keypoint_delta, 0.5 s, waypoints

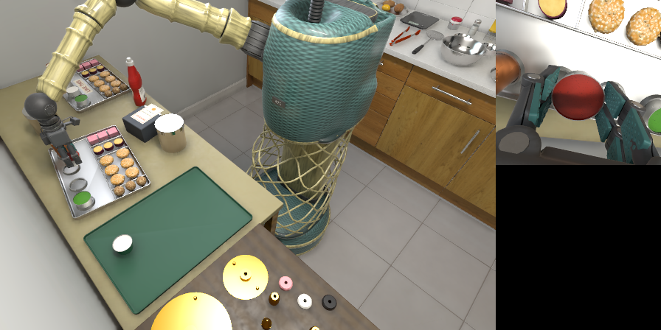R -643 847 789, 1 100 0, 57 -1 -82, 58. Base. Camera 938, 2 74 67, 100 -2 0

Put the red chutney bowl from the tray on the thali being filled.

R467527510500500497495500505 B500500500
